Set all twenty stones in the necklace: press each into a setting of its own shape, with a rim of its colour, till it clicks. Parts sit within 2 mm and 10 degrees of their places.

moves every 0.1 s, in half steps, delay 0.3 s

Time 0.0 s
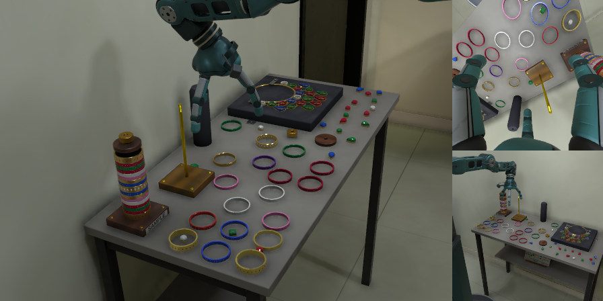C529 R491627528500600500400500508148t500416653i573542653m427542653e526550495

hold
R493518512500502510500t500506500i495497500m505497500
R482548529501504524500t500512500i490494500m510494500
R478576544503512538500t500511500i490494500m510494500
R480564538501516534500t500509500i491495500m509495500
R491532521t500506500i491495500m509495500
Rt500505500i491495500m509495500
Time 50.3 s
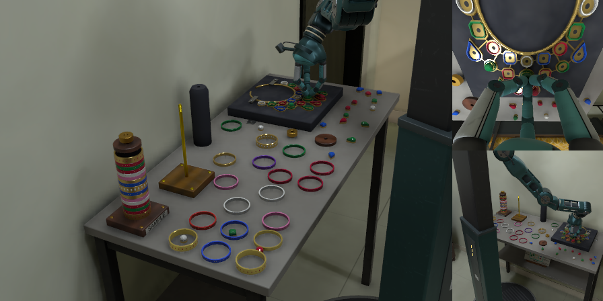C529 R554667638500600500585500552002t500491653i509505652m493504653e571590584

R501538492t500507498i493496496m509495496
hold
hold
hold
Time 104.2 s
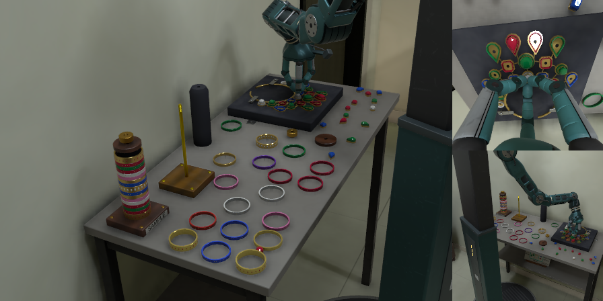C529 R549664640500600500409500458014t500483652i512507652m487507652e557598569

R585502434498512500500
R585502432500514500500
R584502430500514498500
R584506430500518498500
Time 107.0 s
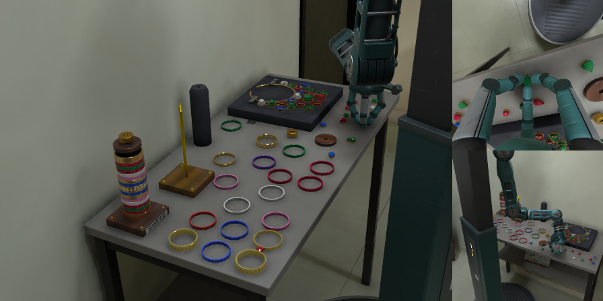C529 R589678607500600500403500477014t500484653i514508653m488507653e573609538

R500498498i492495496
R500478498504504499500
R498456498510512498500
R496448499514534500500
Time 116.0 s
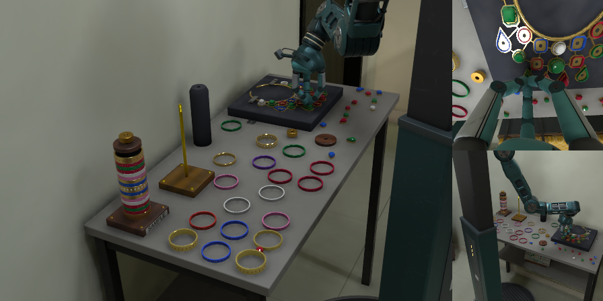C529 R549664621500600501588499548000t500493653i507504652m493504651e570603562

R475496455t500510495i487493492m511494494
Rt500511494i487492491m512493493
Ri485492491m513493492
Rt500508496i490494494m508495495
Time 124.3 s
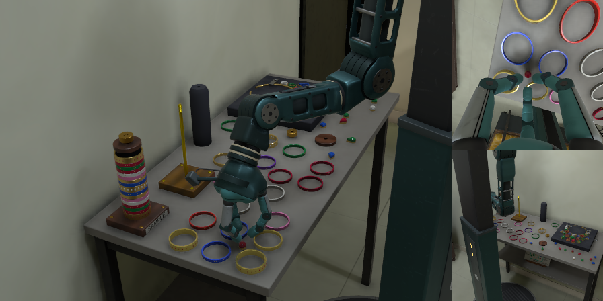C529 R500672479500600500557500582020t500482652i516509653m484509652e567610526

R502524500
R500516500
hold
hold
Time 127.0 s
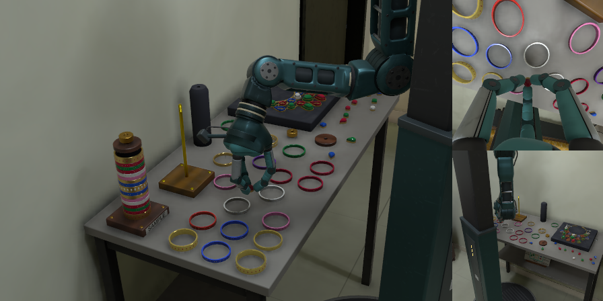C529 R507663515502600501560498580011t500486652i512507652m488507652e583609529

R523500620504504499500
R523500620504504499500
R523502620504504497500
R523502620504504497500
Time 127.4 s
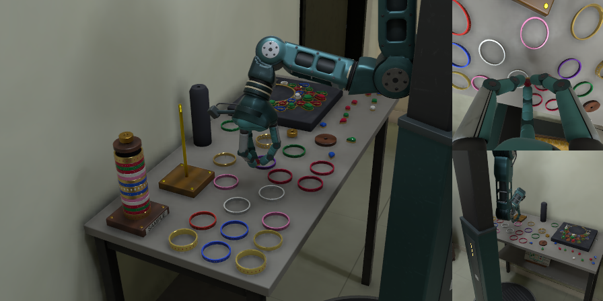C529 R511662537502600502563497578011t500486652i512507652m488507652e582609525

R525502622502504500500
R527502621502504500500
R527502621
R527502621502502500500
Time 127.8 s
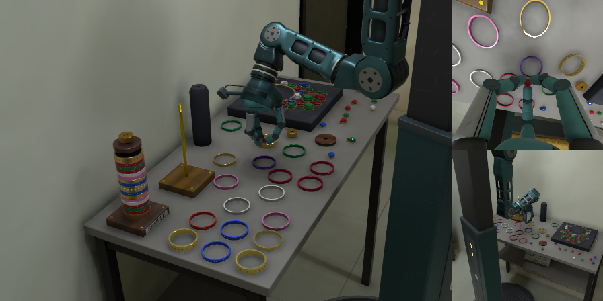C529 R517662565502600503565496576011t500486652i512507652m488507652e572610530

R529502621
R529502619500500500500
R530500617500498500500
R532500616500498500500
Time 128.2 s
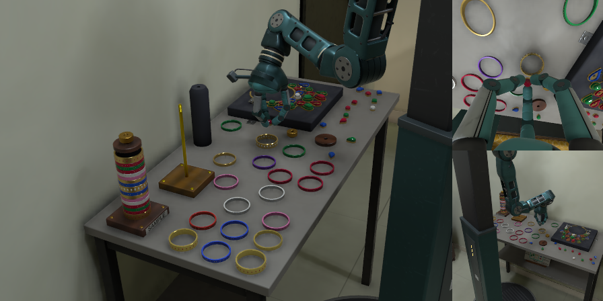C529 R523662590501600503567497574011t500486652i512507652m488507652e564608546

R532500614498496500500
R531498611496494501500
R526498587498494500500
R519500560
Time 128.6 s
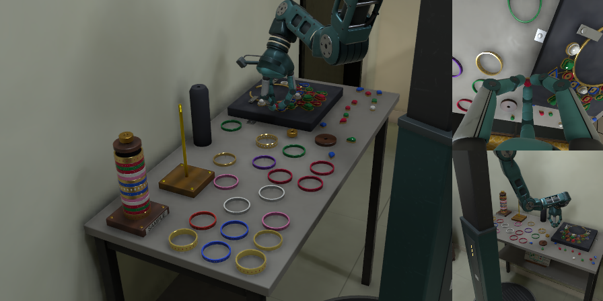C529 R529663612501600502566498575011t500486652i512507652m488507652e561603561

R511500529500498500500
hold
R500500498
hold
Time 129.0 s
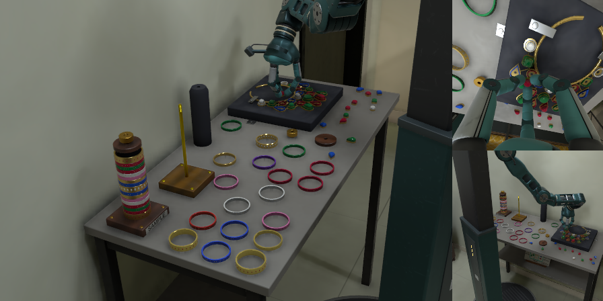C529 R534663631500600500563500578011t500486652i512507652m488507652e560591581

hold
hold
R500516498
R500530498
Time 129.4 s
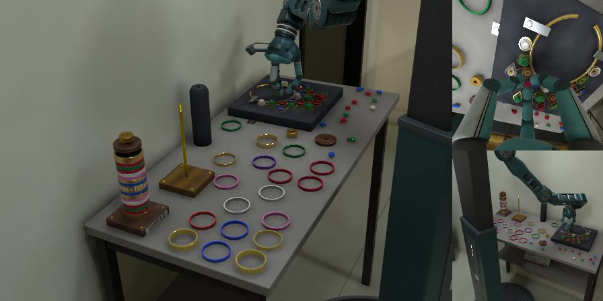C529 R535662632500600500563500578011t500486652i512507652m488507652e560590583

R500530498
R500522500
R500516500
R500512500
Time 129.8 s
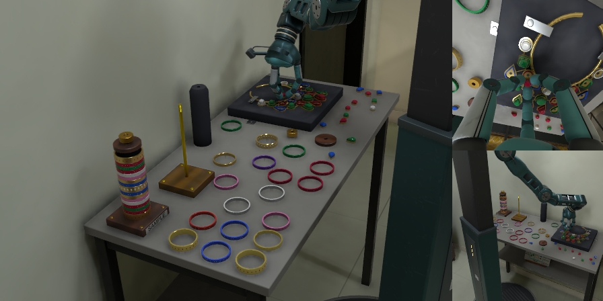C529 R535666632500600500563500578011t500486652i512507652m488507652e560589584

hold
hold
Rt500504498i495497497m506496497
R500502500500498500500t500501499i498499499m502499499
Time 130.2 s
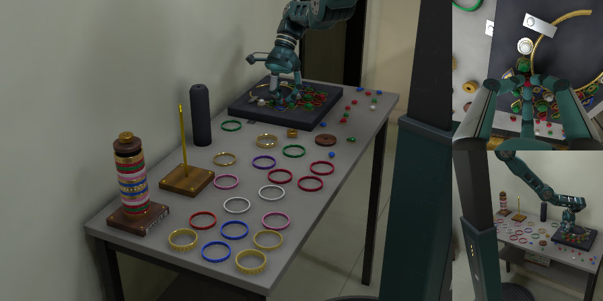C529 R535670632500600500563500578011t500486652i512507652m488507652e560587586

Rt500499500i501500500m499500500
Rt500499500i501501500m499501500
Rt500498500i502501500m498501500
R500500500t500498500i502501501
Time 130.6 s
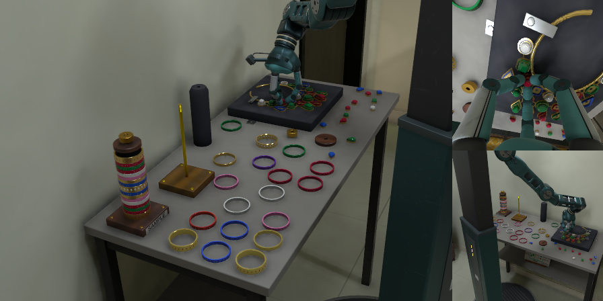C529 R535670632500600500562500578013t500485652i512507652m487508652e559587586

R500494500i503501501
R500490500
hold
Rt500499500m499500500
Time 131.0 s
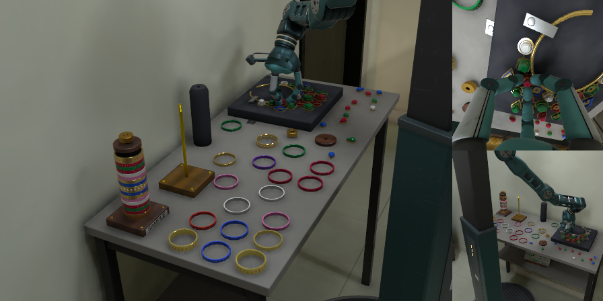C529 R535669632500600500562500578017t500483652i514508652m485509652e560587585

hold
Ri501501500
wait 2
R500488500t500504500i496498500m504498500
R500480500
R500486500t500504500m504498500
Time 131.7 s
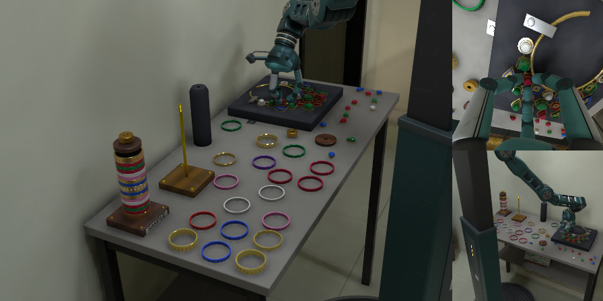C529 R535668632500600500562500578020t500482652i516509652m484509652e560588585

R500498502t500504500i496498500m504498500
Rt500504500i496498500m504498500
R500504502t500504500i496498500m504498500
R502512498t500504500i496498500m504497500
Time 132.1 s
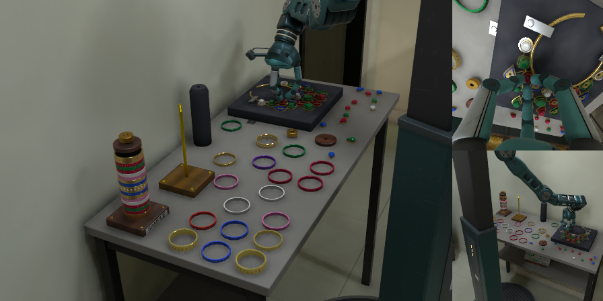C529 R535666632500600501562500578012t500486652i513507652m488507652e560589584

R503520495t500504500i496498500m505497500
R503522493t500502500i496497500
R503526491t500505497i493496495m508495495
R503532491i493496495
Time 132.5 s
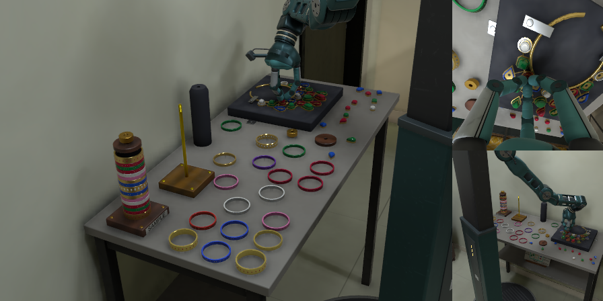C529 R535668632500600500562500578002t500491652i508505653m492505653e560588585

R502536490
R502534490
hold
hold
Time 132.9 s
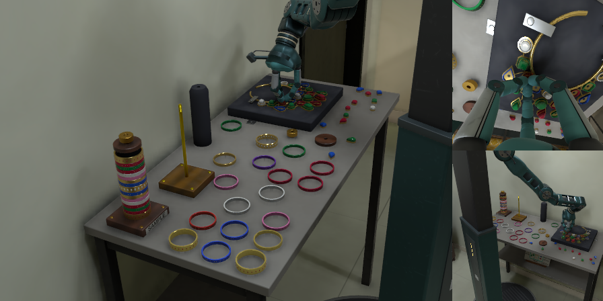C529 R535668632499600502562499578001t500492651i509505652m493504653e560587585

R501504496t500503499i494497497m506497497
R495478497t500501500i498499499m502499499
R484464478500504500500t500499500i500500499m499500500
R472458452506506501500t500495500i504502500m495503500
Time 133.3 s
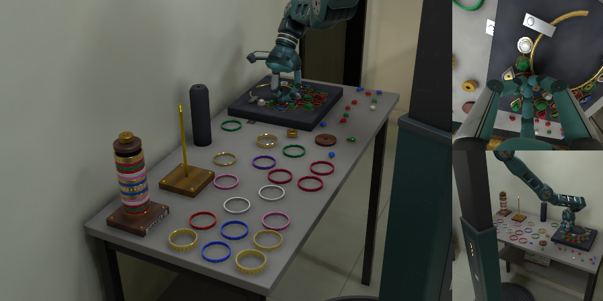C529 R535668632499600502562499578001t500492651i509505652m492504652e560588585

R465466420508506501500t500489501i509505501m491505501
R457474403510506502500t500484501i513507501m487508500
R455482394509504503500i511506501m488507501
R457486391506500501500m492504500
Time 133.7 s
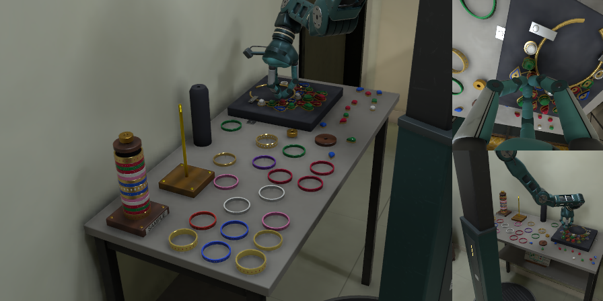C529 R531662626500600503564498577006t500489651i510506652m490506652e560598571

R461488391502496502500
R462488388500492502500t500499500
R466488386498488500500
R466488386496484499500
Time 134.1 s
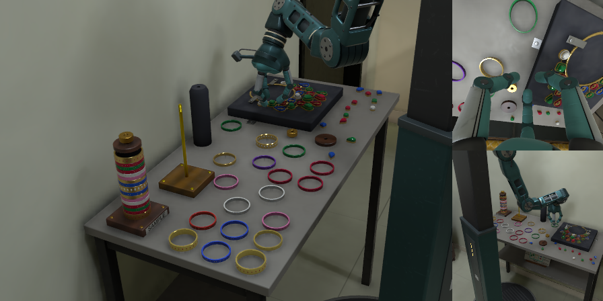C529 R523658606499600509566494575033t500475652i521512653m478512653e562605554

R469488389496482499500
R469488389496482499500
R471488389494482499500
R470486387494480499500
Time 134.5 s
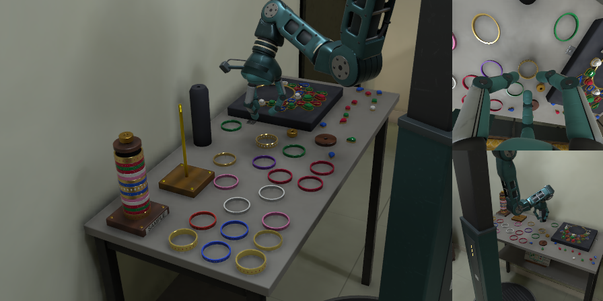C529 R514655579498600509558494581036t500474652i522513653m477513652e566609537

R470486387494480499500
R470486387494480499500
R470486387494478499500
R473488389494478499500
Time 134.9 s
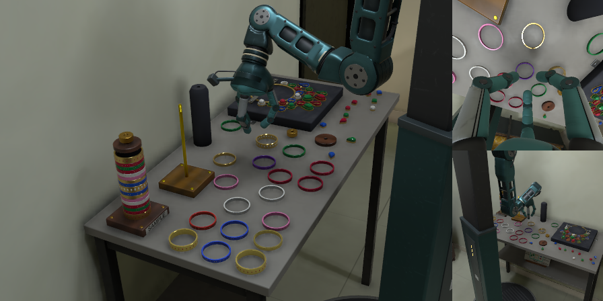C529 R508652555499600506546495589036t500474652i522513653m477513652e570610531

R475490407494482499500
R481492430494488499500
R488494461496492501500
hold
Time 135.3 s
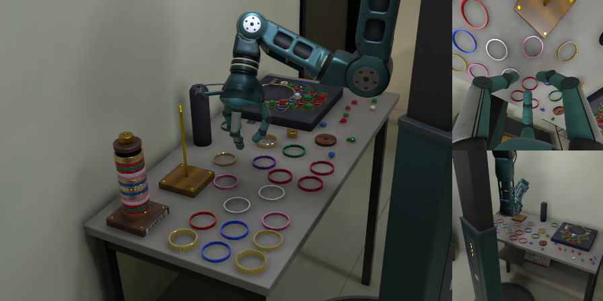C529 R503649534500600503533497594036t500474652i523513653m477513652e570610530

R498500500498500500500
hold
R500500500
R500492500e500492500
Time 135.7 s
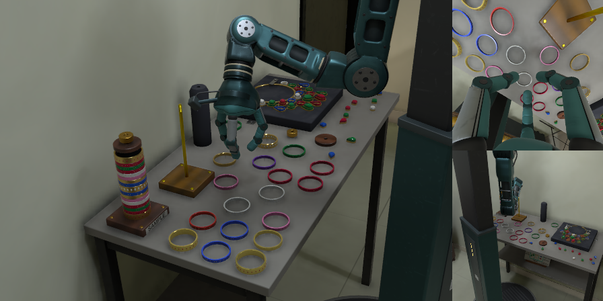C529 R501648524500600501527499596036t500474652i523513653m477513652e568610530

R500476500e500476500
R500460500e500462500
R500452500e498456500
R500452500e498456500
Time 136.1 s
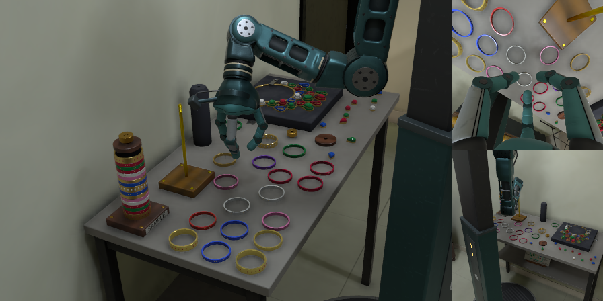C529 R501648525500600500528500596036t500474652i523513653m477513652e568609530

R500460500e500458500
R500474500e502466500
hold
hold
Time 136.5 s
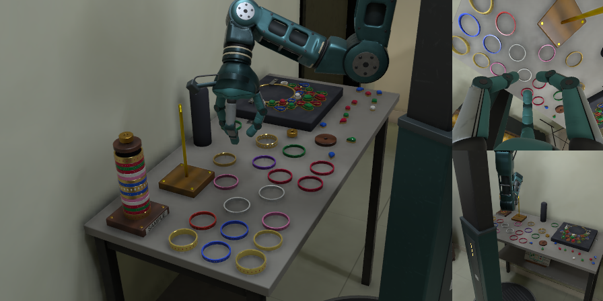C529 R500637525500600500528500596036t500474652i523513653m477513652e567598530

hold
hold
hold
B499500498
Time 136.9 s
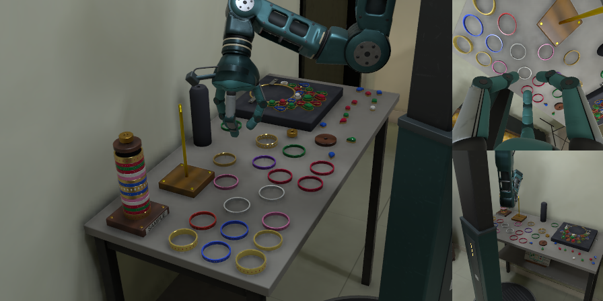C529 R501635525500600500528500596036t500474652i523513653m477513652e568596530

B497500492
B494500483
B490500473
B486500463
B483501454
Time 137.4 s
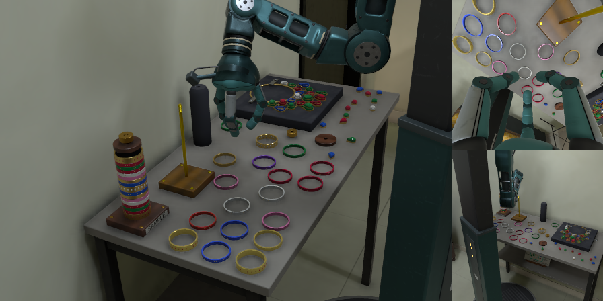C529 R501635525500600500529500596036t500474652i523513653m477513652e569596530

R502500500 B480501446
B478501440
B475502433
B473502427
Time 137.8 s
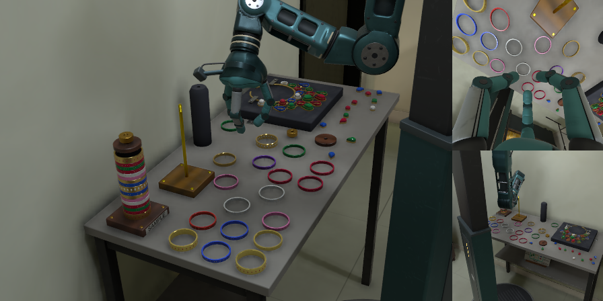C529 R506635529500600500538500593036t500474652i523513653m477513652e573596527

B472502424
B471502421
B470502419
R500500500 B469503418
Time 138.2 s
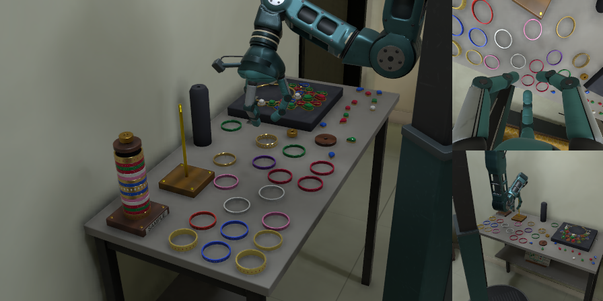C529 R517635536500600500557500582036t500474652i523513653m477513652e584596518

B469503417
B469503419
B471502423
B472502427
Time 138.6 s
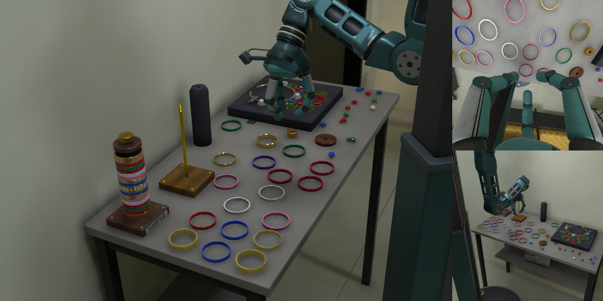C529 R532635541500600500576500565036t500474652i523513653m477513652e592596507

B474502431
B476502436
B479502443
B482501451
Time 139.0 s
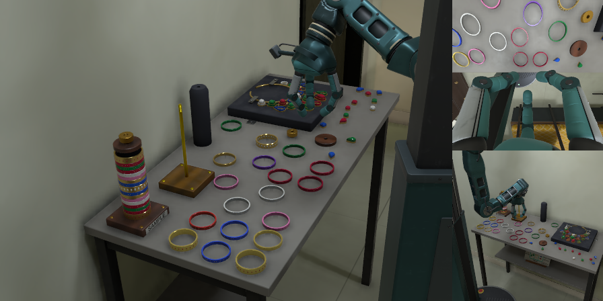C529 R545635542500600500587500549036t500474652i523513653m477513652e596596498

B485501459
R499500502 B488501467
B491501476
R497500501 B494501486
